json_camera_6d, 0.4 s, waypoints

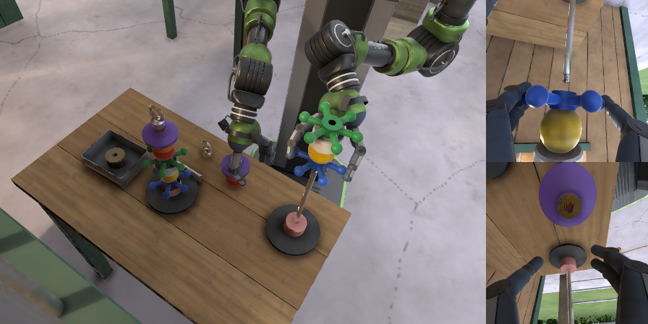R 28 18 904, 23 74 64, 64 -60 48, 71, tips 0 -45 145, 12 44 147, -12 44 147. L 150 1 701, -38 93 0, 90 37 -21, 100, tips 0 58 146, 12 -60 147, -12 -58 147. Base. Camera 880, 5 -58 -81
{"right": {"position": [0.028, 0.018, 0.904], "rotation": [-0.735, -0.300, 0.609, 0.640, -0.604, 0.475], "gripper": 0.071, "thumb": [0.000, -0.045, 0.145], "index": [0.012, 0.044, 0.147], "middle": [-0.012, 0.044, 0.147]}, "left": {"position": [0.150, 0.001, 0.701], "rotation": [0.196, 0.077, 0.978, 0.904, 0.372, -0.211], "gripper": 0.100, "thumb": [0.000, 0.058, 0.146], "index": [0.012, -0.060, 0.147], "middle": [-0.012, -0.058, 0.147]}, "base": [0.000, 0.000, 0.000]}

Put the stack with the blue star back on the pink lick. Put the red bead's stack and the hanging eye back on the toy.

{"right": {"position": [-0.084, -0.063, 0.996], "rotation": [-0.686, -0.579, 0.442, 0.728, -0.534, 0.431], "gripper": 0.071, "thumb": [0.000, -0.045, 0.145], "index": [0.012, 0.044, 0.147], "middle": [-0.012, 0.043, 0.146]}, "left": {"position": [0.150, 0.001, 0.700], "rotation": [0.196, 0.077, 0.978, 0.904, 0.373, -0.211], "gripper": 0.085, "thumb": [0.000, 0.034, 0.146], "index": [0.012, -0.037, 0.149], "middle": [-0.012, -0.042, 0.148]}, "base": [0.000, 0.000, 0.000]}
